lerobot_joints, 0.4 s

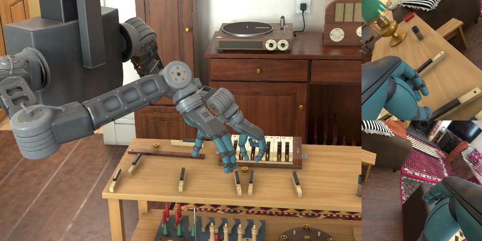R joints 82 31 -75 101 -129 87 -113, 588 -60 345, 0 0 -100, 100 0 0, 96, tips 15 -12 123, 21 106 124, 4 106 125, -13 107 122. L joints -32 36 13 128 12 -69 47, 376 426 91, 1 0 -100, -86 -51 -1, 19, tips 15 -30 124, 24 -64 125, 6 -63 125, -10 -41 66. Torso joints 393. Base. Camera 1409 -1121 1019, -60 69 -39, 76 64 -4
{"right_j1.pos": 81.8, "right_j2.pos": 30.5, "right_j3.pos": -75.4, "right_j4.pos": 101.2, "right_j5.pos": -129.3, "right_j6.pos": 87.3, "right_j7.pos": -113.4, "right_grip.pos": 100, "right_thumb_x.pos": 14.9, "right_thumb_y.pos": -12.0, "right_thumb_z.pos": 123.1, "right_index_x.pos": 21.1, "right_index_y.pos": 105.6, "right_index_z.pos": 124.2, "right_middle_x.pos": 4.0, "right_middle_y.pos": 106.3, "right_middle_z.pos": 125.3, "right_ring_x.pos": -12.5, "right_ring_y.pos": 106.7, "right_ring_z.pos": 121.6, "left_j1.pos": -31.9, "left_j2.pos": 36.3, "left_j3.pos": 13.1, "left_j4.pos": 128.0, "left_j5.pos": 11.6, "left_j6.pos": -69.0, "left_j7.pos": 47.0, "left_grip.pos": 19, "left_thumb_x.pos": 15.2, "left_thumb_y.pos": -30.1, "left_thumb_z.pos": 124.4, "left_index_x.pos": 23.7, "left_index_y.pos": -63.9, "left_index_z.pos": 125.1, "left_middle_x.pos": 5.9, "left_middle_y.pos": -63.4, "left_middle_z.pos": 124.9, "left_ring_x.pos": -9.9, "left_ring_y.pos": -40.7, "left_ring_z.pos": 65.9, "t1.pos": 393.0, "forward.pos": 0.0, "left.pos": 0.0, "turn_left.pos": 0.0}

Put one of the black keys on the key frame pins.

{"right_j1.pos": 81.8, "right_j2.pos": 30.5, "right_j3.pos": -75.4, "right_j4.pos": 101.3, "right_j5.pos": -129.3, "right_j6.pos": 87.2, "right_j7.pos": -113.4, "right_grip.pos": 100, "right_thumb_x.pos": 14.9, "right_thumb_y.pos": -12.0, "right_thumb_z.pos": 123.1, "right_index_x.pos": 21.1, "right_index_y.pos": 105.6, "right_index_z.pos": 124.3, "right_middle_x.pos": 3.9, "right_middle_y.pos": 106.3, "right_middle_z.pos": 125.3, "right_ring_x.pos": -12.6, "right_ring_y.pos": 106.7, "right_ring_z.pos": 121.6, "left_j1.pos": -26.4, "left_j2.pos": 34.2, "left_j3.pos": 4.1, "left_j4.pos": 123.6, "left_j5.pos": 4.9, "left_j6.pos": -68.2, "left_j7.pos": 50.2, "left_grip.pos": 19, "left_thumb_x.pos": 15.4, "left_thumb_y.pos": -30.0, "left_thumb_z.pos": 124.3, "left_index_x.pos": 23.7, "left_index_y.pos": -64.0, "left_index_z.pos": 125.1, "left_middle_x.pos": 5.8, "left_middle_y.pos": -63.3, "left_middle_z.pos": 124.9, "left_ring_x.pos": -9.9, "left_ring_y.pos": -40.7, "left_ring_z.pos": 65.4, "t1.pos": 393.2, "forward.pos": 0.0, "left.pos": 0.0, "turn_left.pos": 0.0}
